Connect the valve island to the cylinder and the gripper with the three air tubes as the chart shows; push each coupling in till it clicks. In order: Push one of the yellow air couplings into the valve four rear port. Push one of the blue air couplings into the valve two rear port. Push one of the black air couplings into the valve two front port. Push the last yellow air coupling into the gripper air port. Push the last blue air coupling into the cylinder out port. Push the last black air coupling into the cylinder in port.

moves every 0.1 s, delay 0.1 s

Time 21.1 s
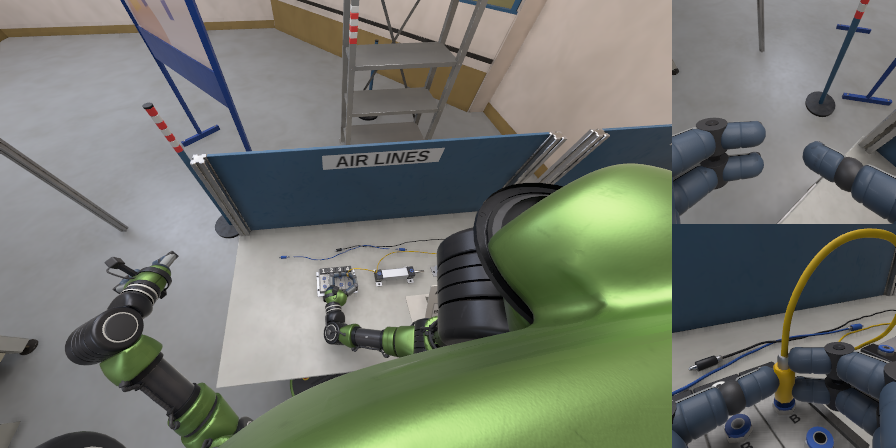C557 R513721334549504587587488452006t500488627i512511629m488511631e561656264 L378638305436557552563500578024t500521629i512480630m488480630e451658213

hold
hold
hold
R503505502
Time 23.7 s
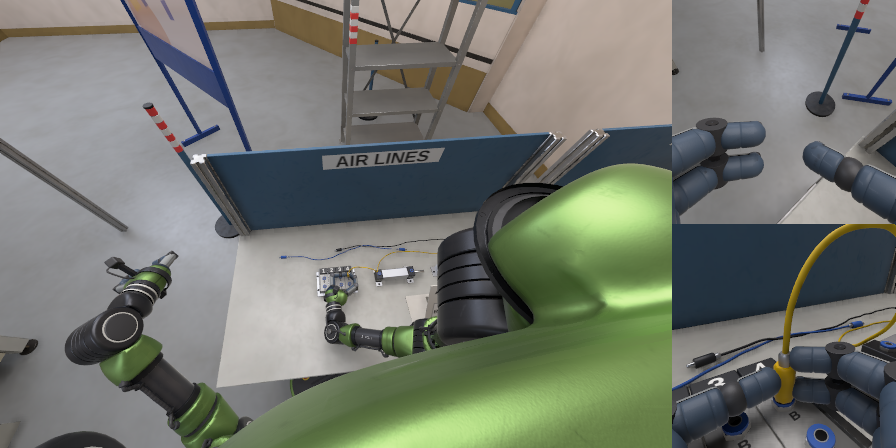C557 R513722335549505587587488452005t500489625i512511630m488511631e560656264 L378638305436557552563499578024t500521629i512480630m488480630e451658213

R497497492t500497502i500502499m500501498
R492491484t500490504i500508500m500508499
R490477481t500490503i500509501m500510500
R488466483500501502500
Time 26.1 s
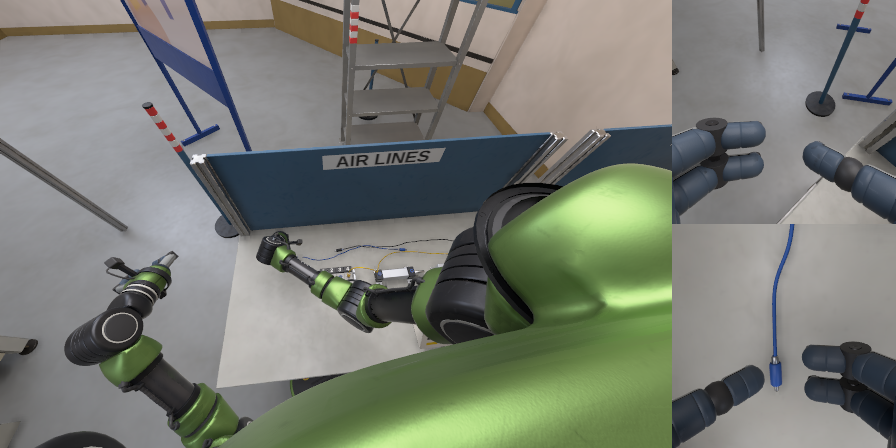C557 R448720355508599508511507401025t500479629i512520631m488520631e516652286 L378638304436557552563500578024t500521629i512480630m488480630e451657212

R488499506495506510500
hold
R500499500
hold
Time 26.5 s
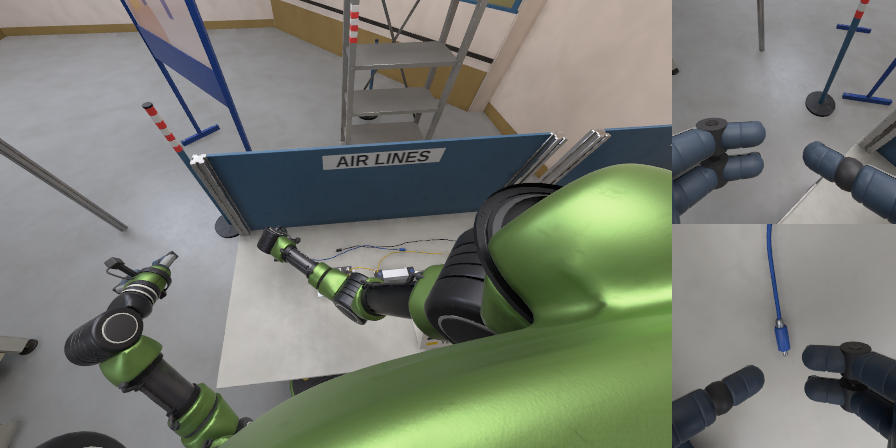C557 R442721357493600499502500400025t500479629i512520631m488520631e514650289 L378638304436557552563500578024t500521629i512480630m488480630e451657212

hold
hold
R501510500500498500500
R501521500500497500500
R502531501500496500500
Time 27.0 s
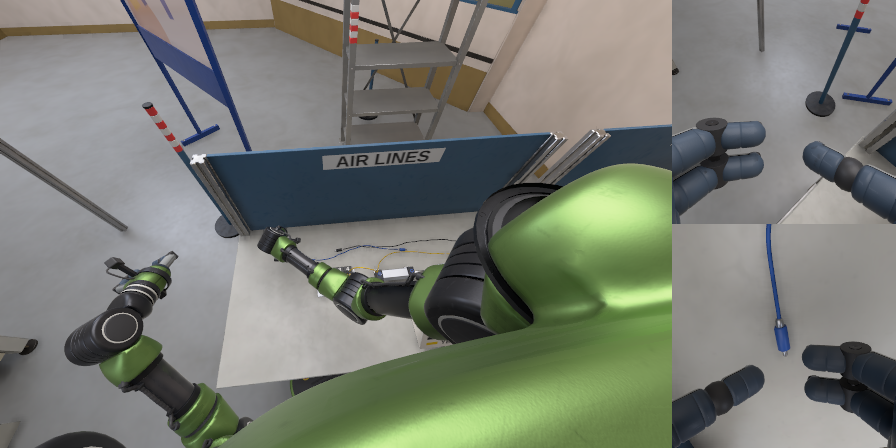C557 R441722357493600499502500400025t500479629i512520631m488520631e514650289 L378638304436557552563500578024t500521629i512480630m488480630e451657212

R502535501501496500500
R501532500
R501526500
R501520499
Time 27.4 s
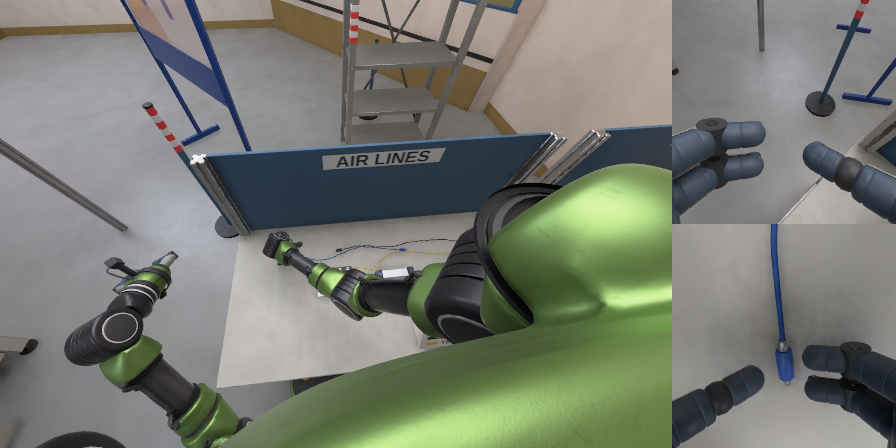C557 R442733358494600499507500400025t500479629i512520631m488520631e511648292 L378638304436557552563500578024t500521629i512480630m488480630e451657212

R501516499500500501500
R501510499
R502507498
hold
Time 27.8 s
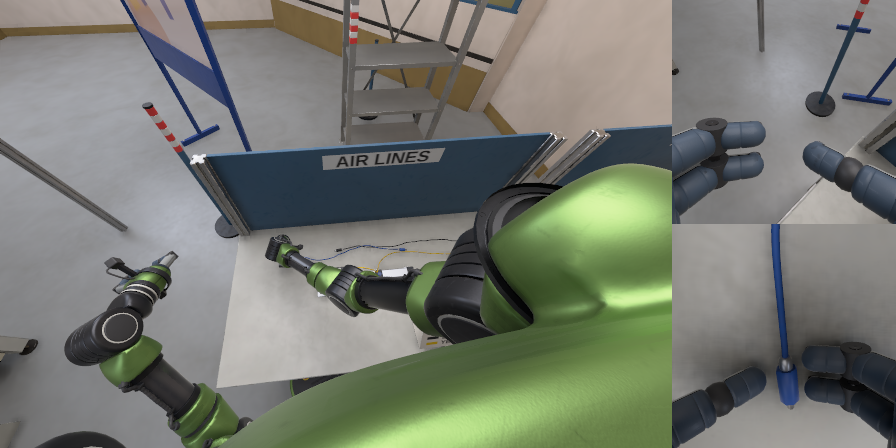C557 R441739359493600500507501400023t500480628i512519630m488520631e509647294 L378638304436557552563500578024t500521629i512480630m488480630e451657212

Rt500498503
Ri500501502
Rt500501503i500497502m500496500
Rt500503502i500496501m500495500
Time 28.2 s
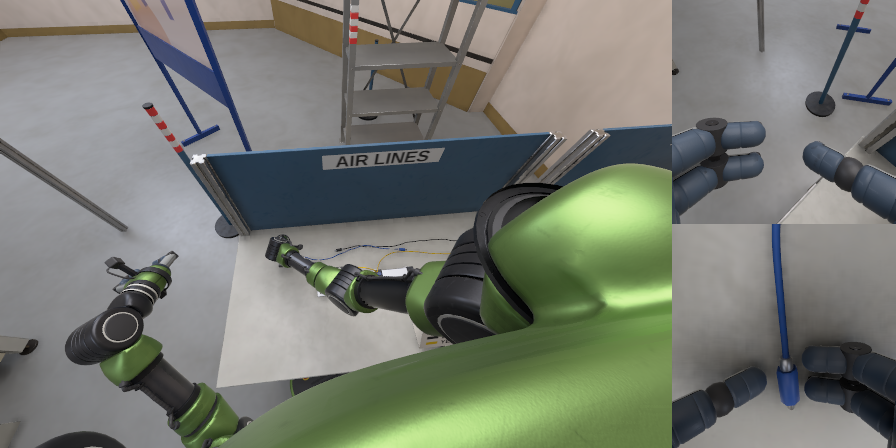C557 R441739359493600500507501400023t500480628i512520629m488520631e508647294 L378638305436557552563500578024t500521629i512480630m488480630e451658213

Rm500495500
Rt500503501i500496501m500495500
Rt500503502i500496501m500495500
Ri500496501m500495500
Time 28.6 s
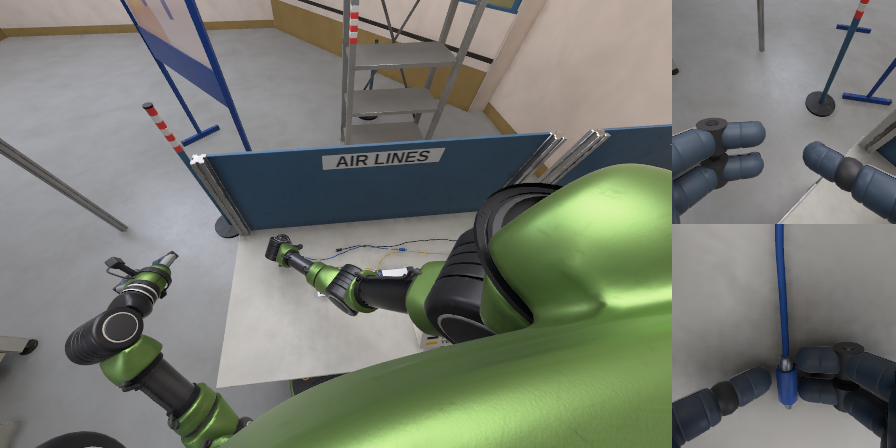C557 R441739359493600500507501400015t500484628i512515629m488515631e508647294 L378638304436557552563500578024t500521629i512480630m488480630e451658212

Rt500503502i500496501m500495500
Rt500497502i500496501m500500499
Rt500500501i500500501m500498498
Rt500503498i500498499m500496497
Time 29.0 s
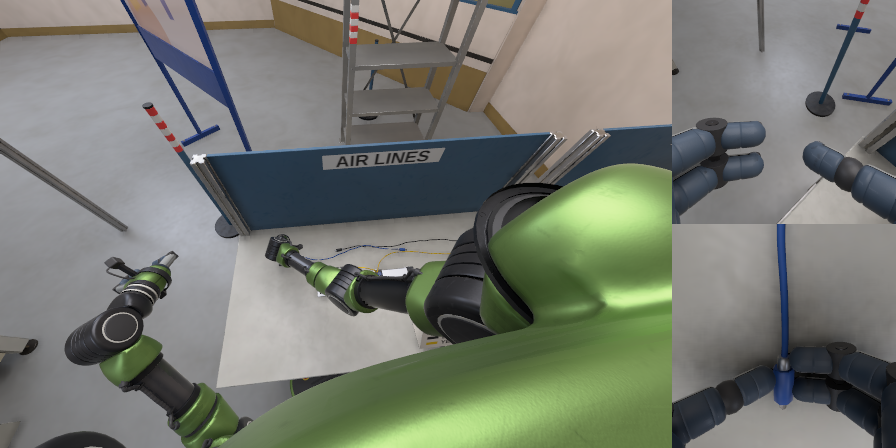C557 R441738359493600500507501400009t500486628i512512630m488512631e508647294 L378638304436557552563500578024t500521629i512480630m488480630e451658212

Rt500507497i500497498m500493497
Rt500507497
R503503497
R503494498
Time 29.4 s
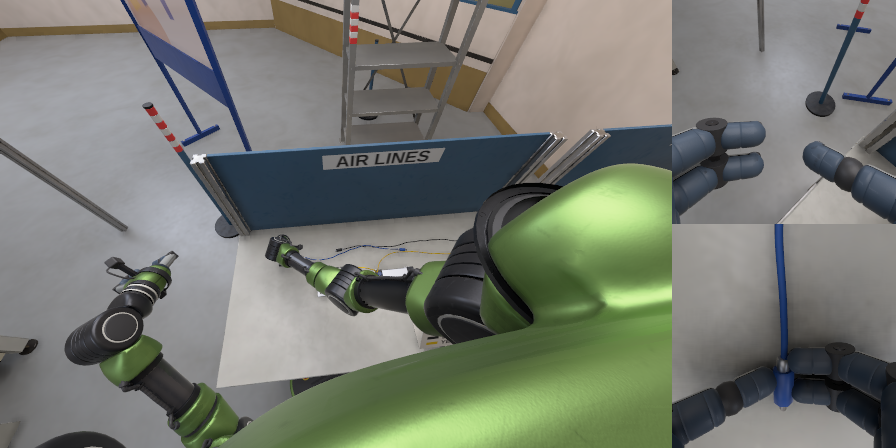C557 R441739359493600500507501400007t500487626i512511628m488511630e509647294 L378638304436557552563500578024t500521629i512480630m488480630e451657212

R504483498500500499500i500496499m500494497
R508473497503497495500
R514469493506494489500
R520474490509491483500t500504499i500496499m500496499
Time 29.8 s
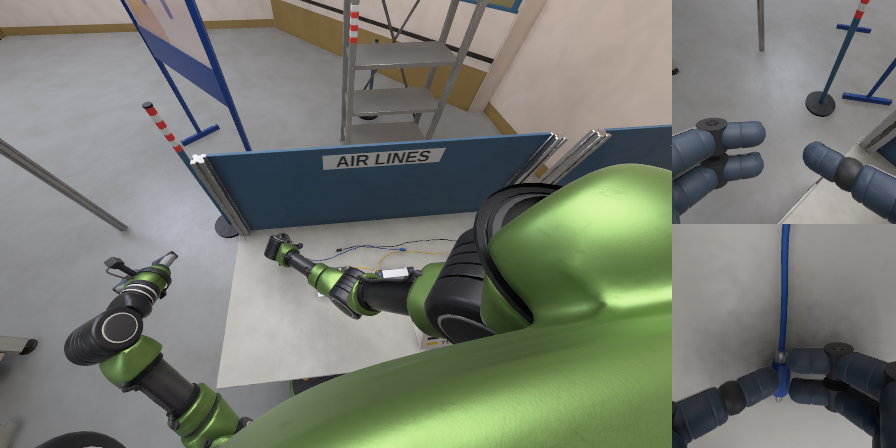C557 R442734358495600501508501400001t500490626i512509628m488508628e512649291 L378638304436557552563500578024t500521629i512480630m488480630e451657212

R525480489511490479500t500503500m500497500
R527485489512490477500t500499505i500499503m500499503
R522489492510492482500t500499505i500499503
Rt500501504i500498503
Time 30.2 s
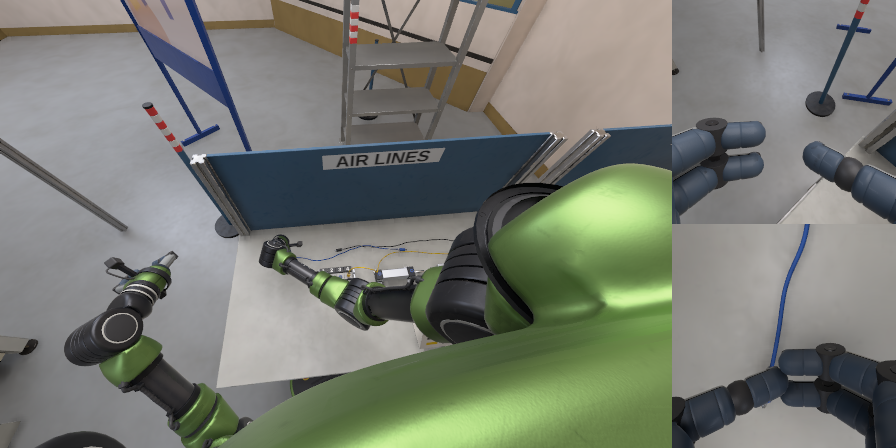C557 R451726355517598514521510403000t500493626i512506628m488504628e515652285 L378638304436557552563500578024t500521629i512480630m488480630e451657212

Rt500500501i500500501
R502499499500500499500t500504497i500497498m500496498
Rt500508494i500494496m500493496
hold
